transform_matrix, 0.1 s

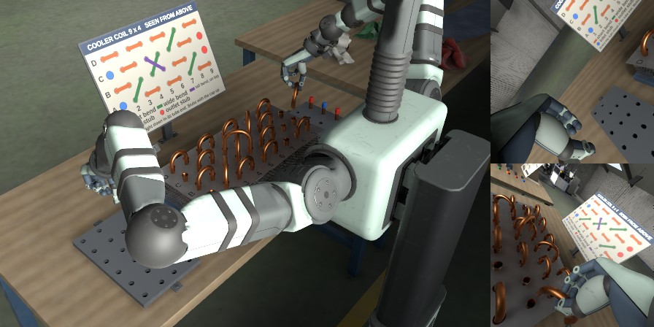R 461 -273 1096, -9 17 -98, 86 51 1, 7, tips 12 14 105, 18 34 98, 4 34 94, -8 28 56. L 468 379 1114, -1 1 -100, -100 1 1, 18, tips 13 -4 104, 16 -35 98, 4 -35 94, -8 -27 57. Base. Camera -284 782 1838, 51 -59 -63, -75 -66 0
right matrix: -0.506 0.858 -0.091 0.461 0.842 0.514 0.166 -0.273 0.189 0.008 -0.982 1.096; gripper: 0.007; thumb: 0.012 0.014 0.105; index: 0.018 0.034 0.098; middle: 0.004 0.034 0.094; ring: -0.008 0.028 0.056
left matrix: -0.011 -1.000 -0.010 0.468 -1.000 0.011 0.007 0.379 -0.007 0.010 -1.000 1.114; gripper: 0.018; thumb: 0.013 -0.004 0.104; index: 0.016 -0.035 0.098; middle: 0.004 -0.035 0.094; ring: -0.008 -0.027 0.057
base: 0.000 0.000 0.000

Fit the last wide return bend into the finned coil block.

right matrix: -0.609 0.786 -0.108 0.439 0.770 0.618 0.156 -0.224 0.190 0.012 -0.982 1.099; gripper: 0.000; thumb: 0.012 0.021 0.105; index: 0.017 0.033 0.097; middle: 0.004 0.032 0.092; ring: -0.008 0.027 0.057
left matrix: -0.011 -1.000 -0.010 0.468 -1.000 0.011 0.006 0.379 -0.006 0.010 -1.000 1.114; thumb: 0.012 -0.005 0.104
